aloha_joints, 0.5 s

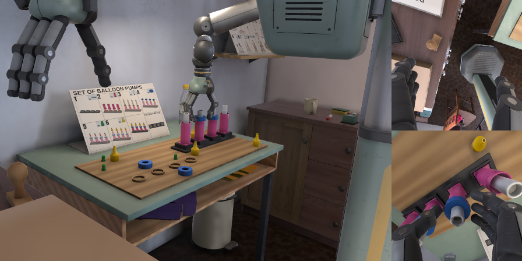R joints 85 61 -108 98 -69 -5 77, 480 -384 117, -1 0 -100, 65 76 0, 49, tips 0 -34 145, 23 31 146, 0 32 147, -23 31 146. L joints 157 74 -147 141 -84 16 -120, 333 353 323, 0 0 -100, 0 -100 0, 126, tips 0 76 145, 23 -74 147, 0 -74 147, -23 -74 147. Torso joints 714. Base. Camera -74 724 398, 44 -86 -26, -88 -47 5
[2.733, 1.289, -2.560, 2.469, -1.462, 0.281, -2.092, 1.00, 0.000, 0.076, 0.145, 0.023, -0.074, 0.147, 0.000, -0.074, 0.147, -0.023, -0.074, 0.147, 1.489, 1.072, -1.882, 1.717, -1.200, -0.090, 1.347, 0.39, 0.000, -0.034, 0.145, 0.023, 0.031, 0.146, 0.000, 0.032, 0.147, -0.023, 0.031, 0.146, 0.714, 0.000, 0.000, 0.000]

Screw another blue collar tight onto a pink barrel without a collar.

[2.722, 1.291, -2.565, 2.469, -1.454, 0.267, -2.092, 1.00, 0.000, 0.076, 0.145, 0.023, -0.074, 0.147, 0.000, -0.074, 0.147, -0.023, -0.074, 0.147, 1.539, 1.052, -1.969, 1.713, -1.162, -0.076, 0.310, 0.38, 0.000, -0.034, 0.145, 0.023, 0.031, 0.146, 0.000, 0.032, 0.147, -0.023, 0.031, 0.146, 0.718, 0.000, 0.000, 0.000]
